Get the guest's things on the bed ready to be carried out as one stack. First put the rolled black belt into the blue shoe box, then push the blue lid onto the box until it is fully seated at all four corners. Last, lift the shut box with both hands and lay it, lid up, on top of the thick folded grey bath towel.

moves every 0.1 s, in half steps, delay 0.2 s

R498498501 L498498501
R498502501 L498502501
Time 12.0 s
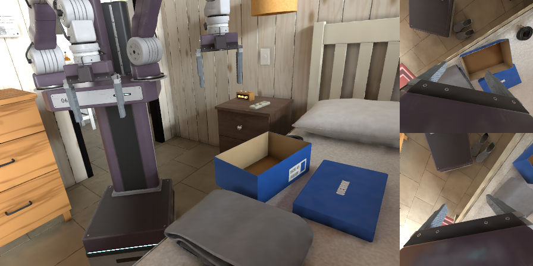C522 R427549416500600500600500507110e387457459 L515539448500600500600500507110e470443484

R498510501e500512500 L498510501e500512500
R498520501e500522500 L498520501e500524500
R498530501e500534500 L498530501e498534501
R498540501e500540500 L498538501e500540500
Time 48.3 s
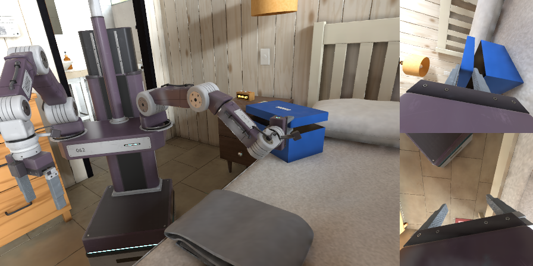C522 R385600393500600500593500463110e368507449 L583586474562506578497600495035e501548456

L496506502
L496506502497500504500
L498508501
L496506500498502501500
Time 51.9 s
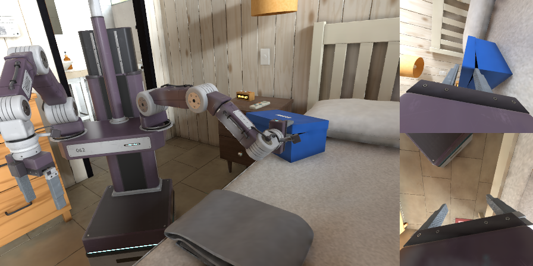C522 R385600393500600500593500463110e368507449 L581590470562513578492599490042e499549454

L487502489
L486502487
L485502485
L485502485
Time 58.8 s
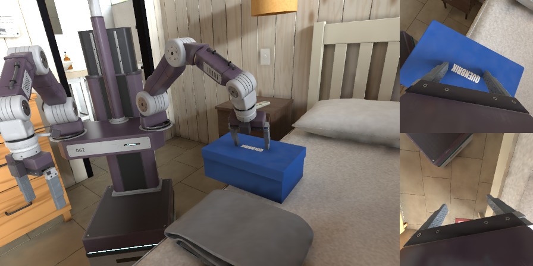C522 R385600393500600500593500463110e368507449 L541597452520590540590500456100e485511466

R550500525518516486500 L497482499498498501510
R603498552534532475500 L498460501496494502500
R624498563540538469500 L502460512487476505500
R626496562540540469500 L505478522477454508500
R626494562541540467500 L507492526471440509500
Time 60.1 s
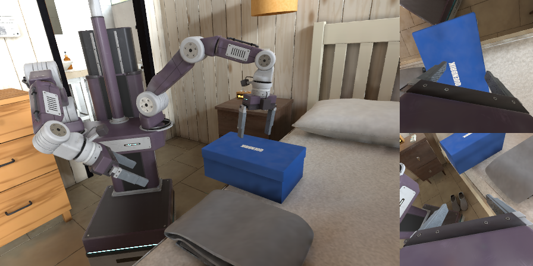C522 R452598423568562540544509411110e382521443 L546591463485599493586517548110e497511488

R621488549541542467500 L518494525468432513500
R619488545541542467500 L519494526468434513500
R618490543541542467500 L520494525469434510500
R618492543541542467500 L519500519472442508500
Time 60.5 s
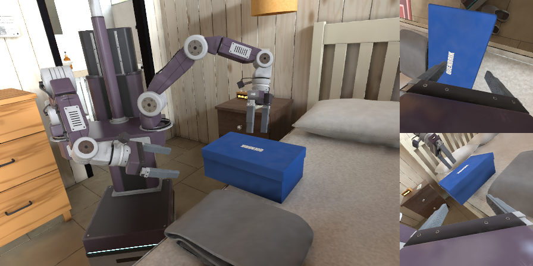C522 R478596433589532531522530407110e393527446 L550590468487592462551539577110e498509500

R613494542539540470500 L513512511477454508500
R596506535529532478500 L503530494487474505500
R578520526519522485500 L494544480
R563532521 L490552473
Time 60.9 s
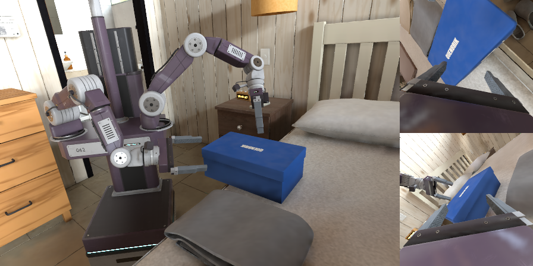C522 R503594442599506510506553415110e409538456 L554592471500582443517556581110e497508506

R551536516503504496500 L489550474
R530524509 L492530484
R509510504
hold
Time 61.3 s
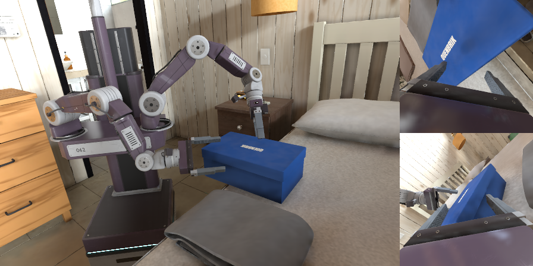C522 R516601446600500504503557418110e416549461 L552603466501582443516556581110e499510504

R498500501
hold
R502502504 L498504496
R505512509 L494512492
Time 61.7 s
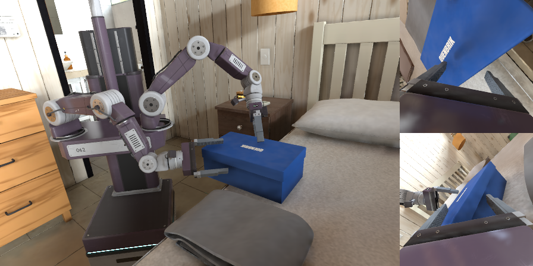C522 R516601446600500504503557418110e416549461 L552603466501582443516556581110e499510504

R508514511 L489514488
R508508511 L486508487
R508502511 L487500489
R509500513 L487498489
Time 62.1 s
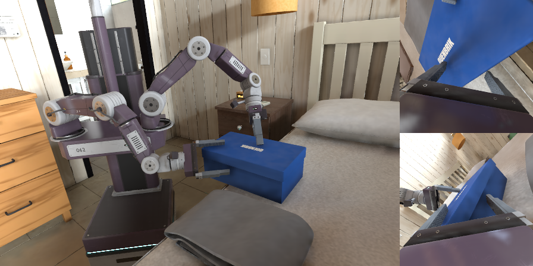C522 R518603448600500504503557418110e417551463 L551606463501582443516556581110e499510502

R508494514 L487492489
R508484514 L487482489
R508460514 L490462490
R506432515 L488436490
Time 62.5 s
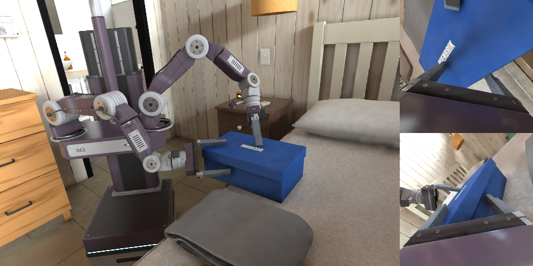C522 R519603448600502501500557418110e417550464 L550604463502583444518555582110e497509502

R506414515 L489418492496498505500
R505406513 L489410492
R503414501 L487420480
R495434482502496495500 L480440458496500505500
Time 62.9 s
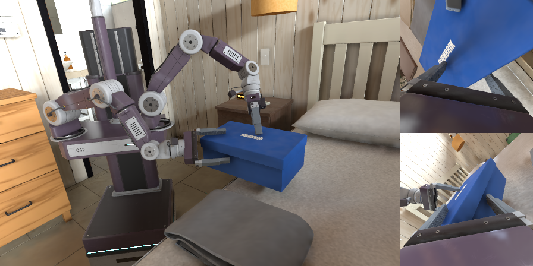C522 R519588448600502501499557418110e415537466 L550589463503583445518554582110e491503502

R486458462502500495500 L472464435496502505500
R480480445502500495500 L466484419494504506500
R477492435501500497500 L463494409494504506500
R475496432501502497500 L458498405494504506500
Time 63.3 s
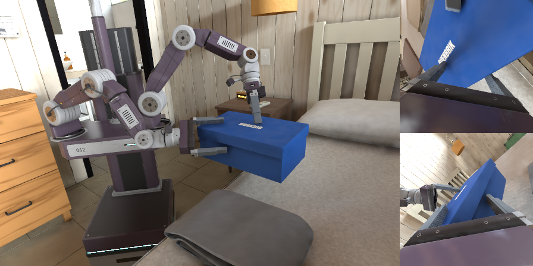C522 R515579439600502498497557418110e410531462 L546581452502583445519554582110e486500498

R474494430500502496500 L458498405494504506500
R477496431500502496500 L459498406494504506500
R477496431501502497500 L459498406
R477498431501504497500 L459498406495502507500
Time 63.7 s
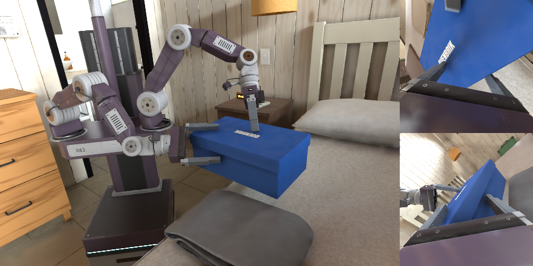C522 R509579422600501493493557418110e406533454 L540581434500583445523554581110e484500490

R477496431501504497500 L457498407495504507500
R477498431501502497500 L459498406494504506500
R475496432499502498500 L459496406494502506500
R476496434498504496500 L457496407496502505500
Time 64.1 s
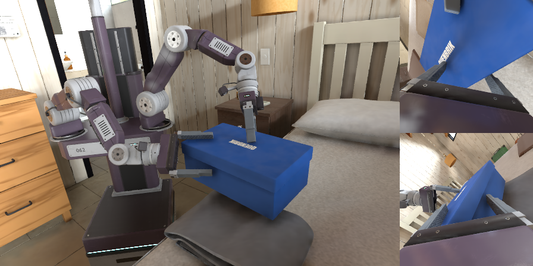C522 R502580405599502487488558419110e401536447 L534582416498583445525554580110e483501483

R478496433501504497500 L457496407496504505500
R477498431501502497500 L459496406495504507500
R479498436499502498500 L460498413495502507500
R482502446500502496500 L463502422494502506500
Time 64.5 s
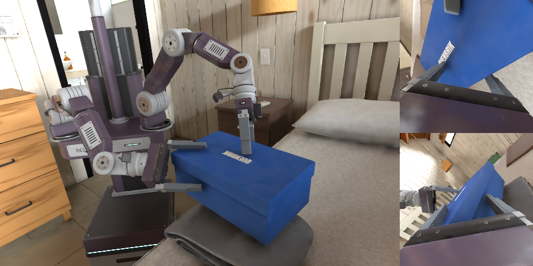C522 R496580388598502482484557420110e396542441 L527582398495584445528554579110e483505474

R490508464500500496500 L470506444
R499514489 L480514467
R506518508 L488518486
R509520513 L490522494
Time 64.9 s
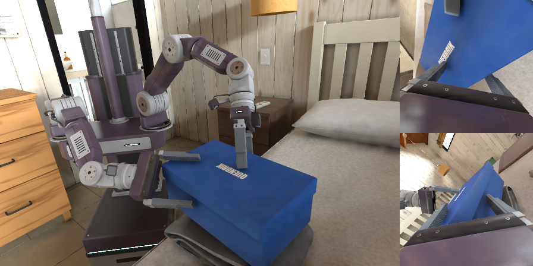C522 R492583377598501479482557420110e394549437 L524584387494583445530554579110e483509468

R508516514501496497500 L488516495
R508506514 L488508495
hold
hold
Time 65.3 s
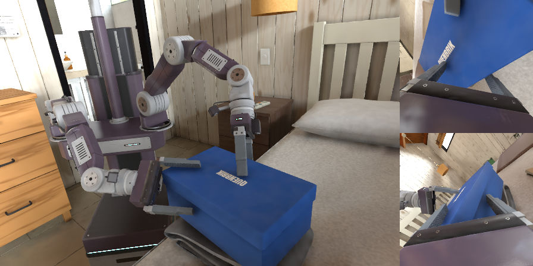C522 R492586377597501477481556420110e394551437 L524588387495583444529555578110e484510467

hold
R499500507 L496496500
R492496502 L503494505
R482492496 L511486512
R470484491 L516474521
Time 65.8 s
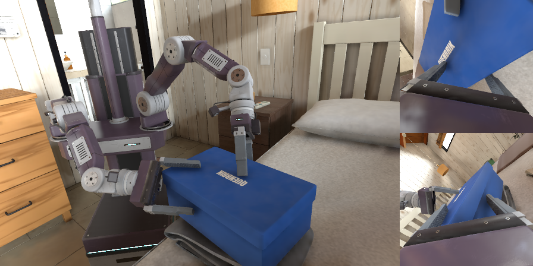C522 R492586377598501478482556419110e394552437 L524588387494582444529555578110e485510467

R457476491 L517458532
R445470495 L518440538
R427466498 L521420548
R411464500 L521406557
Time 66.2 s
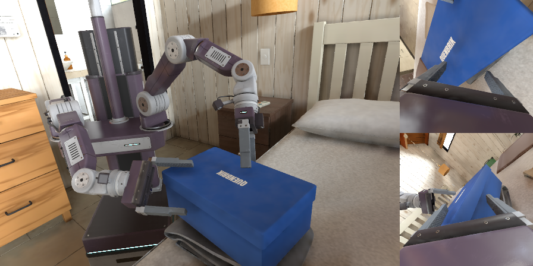C522 R485583376598500480483558420110e389546435 L527582392493582443528556578110e485507471

R403462502 L521398561
R408464502 L520404559
R442476502 L512440539
R479490502 L503478514
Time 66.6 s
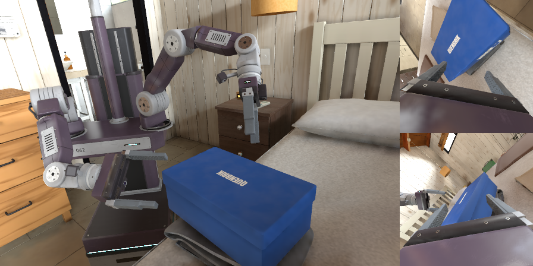C522 R466576375598500479483558420110e379533434 L532562404493582443528557578110e484503479

hold
hold
hold
hold
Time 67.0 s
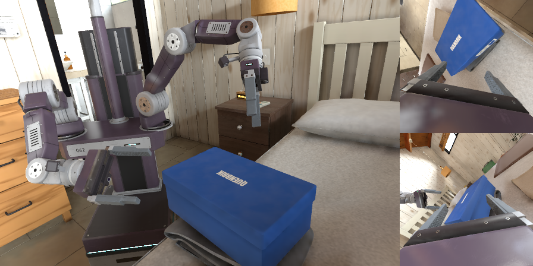C522 R462574375598500480483558420110e377532434 L533558407493582443528556578110e484503480

hold
R496498500
hold
hold
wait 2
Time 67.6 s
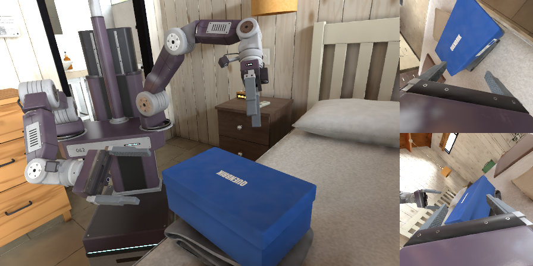C522 R461574375598500480483558420110e377532434 L533557407493582443528556578110e484503480

hold
hold
hold
hold
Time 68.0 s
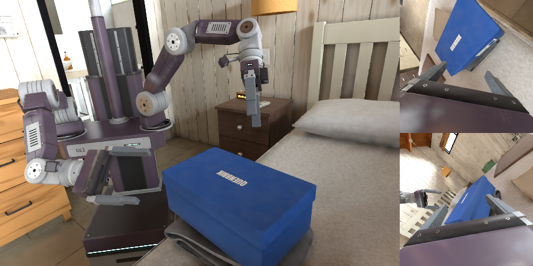C522 R461574375598500480483558420110e377532434 L533557407493582443528556578110e484503480

hold
hold
hold
hold
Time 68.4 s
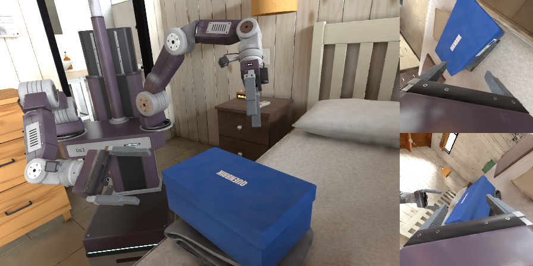C522 R461574375598500480483558420110e377532434 L533557407493582443528556578110e484503480

done
